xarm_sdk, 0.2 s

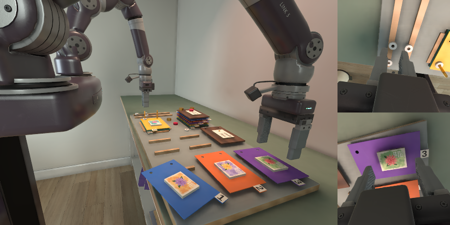R 566 -269 85, 1 0 -100, -6 -100 0, 75. L 349 302 80, 0 -1 -100, -1 -100 1, 23. Base. Camera 185 -514 261, 33 91 -26, 94 -34 3
right.set_servo_cartesian([565.9, -268.5, 84.8, -180.0, -0.5, -3.4])
right.set_gripper_position(676)
left.set_servo_cartesian([349.2, 301.9, 79.8, 179.7, 0.3, -0.5])
left.set_gripper_position(212)
base.move(0.0, 0.0, 0.0)

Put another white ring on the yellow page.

right.set_servo_cartesian([566.2, -268.6, 84.6, -179.9, -0.5, -3.4])
left.set_servo_cartesian([349.7, 303.3, 66.0, 180.0, 0.1, -0.5])
base.move(0.1, -0.1, 0.0)
